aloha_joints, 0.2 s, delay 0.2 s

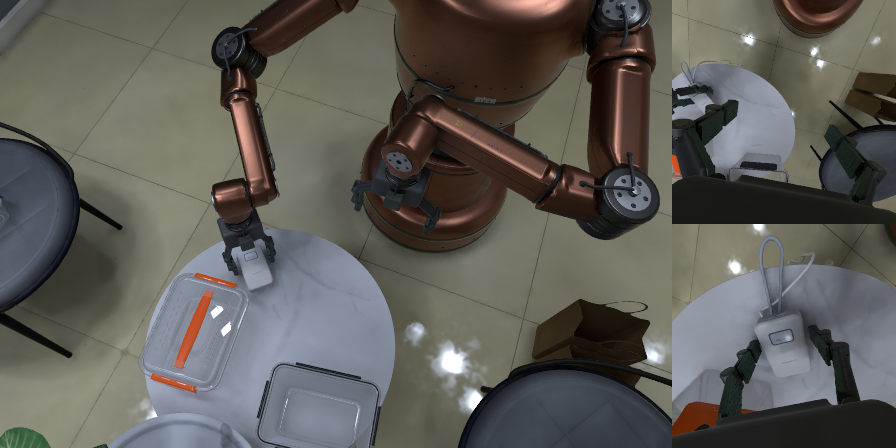R joints 41 55 -40 94 60 -73 -7, 661 -354 25, 13 12 -99, -69 73 0, 84. L joints 93 34 -65 114 87 -97 98, 549 -43 298, 0 0 -100, 0 100 0, 138. Torso joints 183. Camera 1071 22 1293, -42 -15 -90, -37 93 1
[1.616, 0.593, -1.137, 1.988, 1.510, -1.700, 1.711, 1.00, 0.710, 0.958, -0.699, 1.635, 1.045, -1.269, -0.122, 0.61, 0.183]

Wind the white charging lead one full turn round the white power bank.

[1.616, 0.593, -1.137, 1.988, 1.510, -1.700, 1.711, 1.00, 0.711, 0.953, -0.702, 1.630, 1.040, -1.266, -0.122, 0.40, 0.183]
